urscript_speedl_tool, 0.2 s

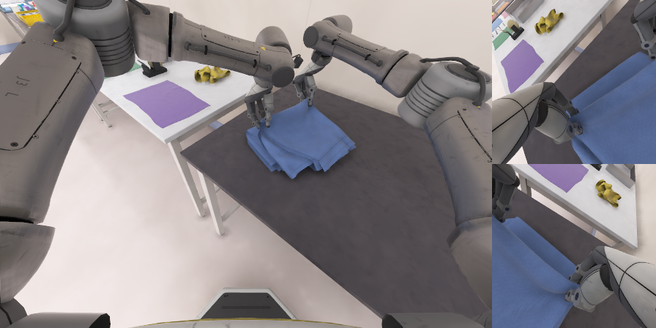R 232 385 649, 25 92 -30, -60 39 70, 3, tips 16 34 134, 25 52 135, 8 54 137, -12 52 132. L 65 384 522, 22 92 -32, 53 -39 -75, 2, tips 17 -39 135, 25 -57 136, 1 -57 136, -12 -51 131. Base. Head 0 49. Camera 480, 0 75 66, 100 0 0

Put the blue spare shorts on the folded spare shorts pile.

speedl(in_tool([-0.005, 0.085, 0.031, 0.14, 0.00, 0.01]), a=5) # right
rq_move(254) # right
set_thumb([0.000, 0.000, 0.000]) # right
set_index([0.000, 0.000, 0.000]) # right
set_middle([0.000, 0.000, 0.000]) # right
set_ring([0.000, 0.000, 0.000]) # right
speedl(in_tool([-0.004, -0.081, 0.029, -0.15, 0.01, -0.04]), a=5) # left
rq_move(255) # left
set_thumb([0.000, 0.000, 0.000]) # left
set_index([0.000, 0.000, 0.000]) # left
set_middle([0.000, 0.000, 0.000]) # left
set_ring([0.000, 0.000, 0.000]) # left
set_base([0.000, 0.000, 0.00])
set_head([0.00, 0.00])
